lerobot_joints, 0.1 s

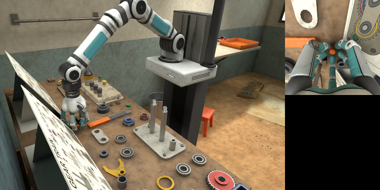R joints -9 51 80 0 49 57, 683 95 23, 0 0 -100, 66 -75 0, 32, tips 0 -24 146, 23 -8 147, 15 20 147, -14 20 147, -23 -8 146. Torso joints 652. Base. Camera 892 885 572, -52 -73 -45, -82 57 4
{"j1.pos": -8.6, "j2.pos": 50.8, "j3.pos": 80.2, "j4.pos": 0.2, "j5.pos": 49.1, "j6.pos": 57.3, "grip.pos": 20, "thumb_x.pos": 0.0, "thumb_y.pos": -23.8, "thumb_z.pos": 146.5, "index_x.pos": 23.2, "index_y.pos": -7.6, "index_z.pos": 146.6, "middle_x.pos": 14.6, "middle_y.pos": 19.8, "middle_z.pos": 146.9, "ring_x.pos": -13.9, "ring_y.pos": 19.7, "ring_z.pos": 146.6, "little_x.pos": -22.8, "little_y.pos": -7.6, "little_z.pos": 146.2, "t1.pos": 651.6, "forward.pos": 0.0, "left.pos": 0.0, "turn_left.pos": 0.0}

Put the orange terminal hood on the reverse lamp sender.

{"j1.pos": -8.6, "j2.pos": 51.1, "j3.pos": 80.2, "j4.pos": 0.2, "j5.pos": 48.6, "j6.pos": 57.3, "grip.pos": 13, "thumb_x.pos": 0.0, "thumb_y.pos": -17.3, "thumb_z.pos": 146.5, "index_x.pos": 16.6, "index_y.pos": -5.1, "index_z.pos": 146.6, "middle_x.pos": 9.5, "middle_y.pos": 13.7, "middle_z.pos": 146.9, "ring_x.pos": -9.9, "ring_y.pos": 13.6, "ring_z.pos": 146.7, "little_x.pos": -17.3, "little_y.pos": -5.1, "little_z.pos": 146.2, "t1.pos": 651.6, "forward.pos": 0.0, "left.pos": 0.1, "turn_left.pos": 0.0}
